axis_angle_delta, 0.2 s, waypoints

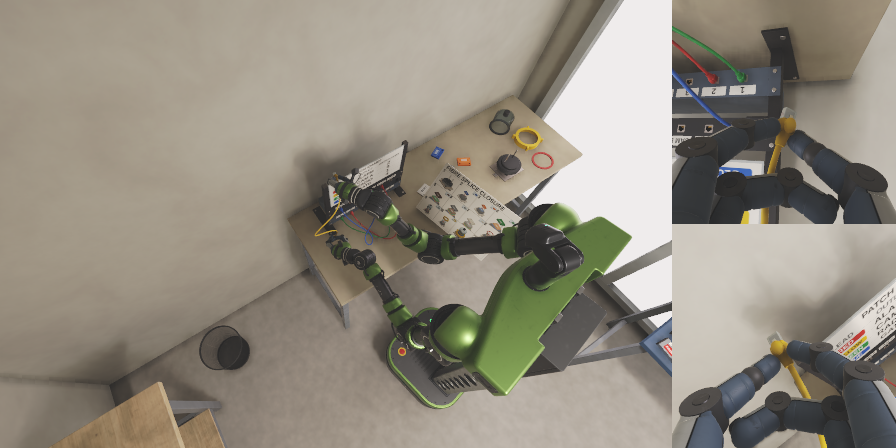R 737 53 1396, 79 -26 -55, -55 -69 -47, 0, tips 0 -12 146, 12 11 147, -12 -22 98. L 702 121 1034, 78 -34 -53, 43 90 5, 0, tips 0 12 147, 12 -11 144, -12 22 97. Base. Camera 146 537 2552, 35 -27 -89, -68 -73 -5

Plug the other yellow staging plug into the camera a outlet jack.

right position: -1.4 -3.1 -2.1; rotation: -0.49 -0.06 0.87 2.3; thumb: 0.0 1.2 -0.4; index: 0.0 -1.8 -0.8; middle: 0.0 0.0 -0.1
left position: 0.0 -1.3 0.8; rotation: 0.69 -0.49 -0.54 11.2; gripper: 0.0; thumb: 0.0 -1.3 -0.6; index: 0.0 1.8 -1.0; middle: 0.0 0.0 0.0
base: 0.0 0.0 0.0
